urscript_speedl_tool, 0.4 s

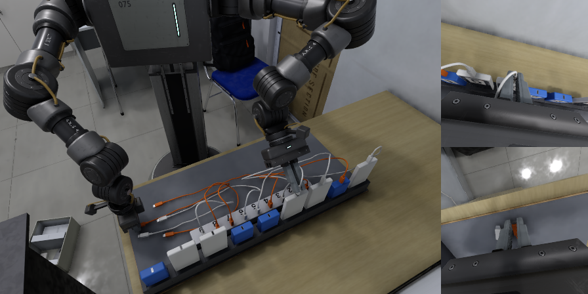R -296 757 376, 0 100 0, -42 0 91, 11. L 174 589 391, 32 65 -69, -91 0 -42, 7. Base. Camera 1529, -3 74 67, 100 5 0

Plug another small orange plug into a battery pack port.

speedl(in_tool([0.000, 0.000, 0.000, 0.00, 0.00, 0.00]), a=5) # right
rq_move(255) # right
speedl(in_tool([-0.028, -0.001, 0.026, 0.00, 0.00, 0.00]), a=5) # left
rq_move(255) # left
set_base([0.000, 0.000, 0.000])
